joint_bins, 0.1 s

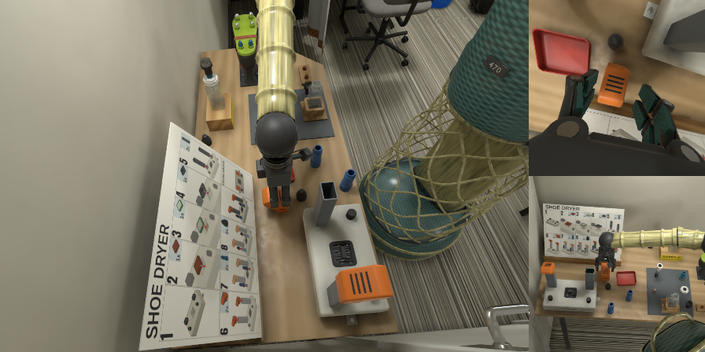R joints 100 24 69 95 -83 -71 -96, 765 7 111, 1 1 -100, 29 96 1, 68. Torso joints 671. Base. Camera 878 317 754, -13 -49 -86, -93 36 -7

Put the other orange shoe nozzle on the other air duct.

127 128 126 127 127 130 127 147 128 128 128 128
